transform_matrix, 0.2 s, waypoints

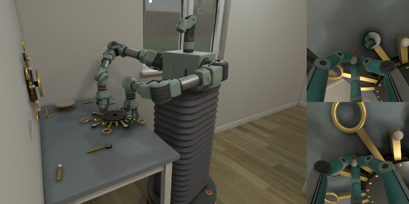R 377 -450 872, 4 -2 -100, -21 98 -2, 11, tips 0 -21 148, 10 1 145, -9 0 145. L 346 -172 876, -1 -2 -100, 94 -35 0, 11, tips 0 9 146, 20 -10 147, -3 -8 146. Base. Camera 1022 684 1404, -67 -66 -35, -70 71 1
right matrix: -0.977 -0.207 0.041 0.377 -0.208 0.978 -0.016 -0.450 -0.036 -0.024 -0.999 0.872; gripper: 0.011; thumb: 0.000 -0.021 0.148; index: 0.010 0.001 0.145; middle: -0.009 0.000 0.145
left matrix: 0.349 0.937 -0.010 0.346 0.937 -0.349 -0.021 -0.172 -0.023 -0.001 -1.000 0.876; gripper: 0.011; thumb: 0.000 0.009 0.146; index: 0.020 -0.010 0.147; middle: -0.003 -0.008 0.146
base: 0.000 0.000 0.000

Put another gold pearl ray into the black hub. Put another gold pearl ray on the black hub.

right matrix: -0.977 -0.209 0.038 0.376 -0.210 0.978 -0.003 -0.446 -0.036 -0.011 -0.999 0.872; gripper: 0.000; thumb: 0.000 0.002 0.139; index: -0.008 -0.004 0.135; middle: 0.008 -0.005 0.134
left matrix: 0.346 0.938 0.004 0.345 0.938 -0.345 -0.023 -0.177 -0.020 0.012 -1.000 0.877; gripper: 0.000; thumb: -0.001 -0.004 0.138; index: -0.005 0.004 0.134; middle: 0.010 0.006 0.133
